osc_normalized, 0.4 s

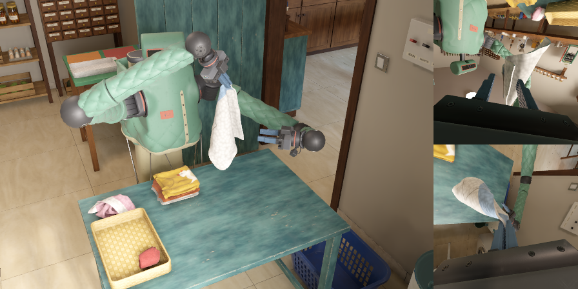R 670 6 612, -1 57 -82, -41 75 52, 3. L 711 144 371, -68 -73 -2, 73 -68 0, 46. Base. Camera 1937 -736 1282, -74 40 -54, 48 87 -1

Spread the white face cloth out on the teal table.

[0.001, -0.003, 0.000, 0.000, 0.000, 0.000, 0.96, -0.058, -0.151, -0.024, 0.008, -0.023, -0.025, 0.23, 0.000, 0.000, 0.000]
